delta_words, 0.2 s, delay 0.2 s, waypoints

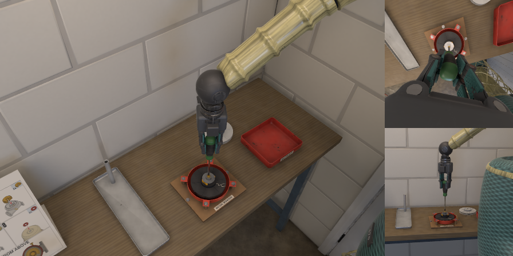R 52 790 621, 1 100 0, 100 -1 5, 27. Base. Camera 1042, 0 76 65, 100 0 0

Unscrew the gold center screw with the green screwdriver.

R down 2 near 1 tipaway 0 close 10 B501500500
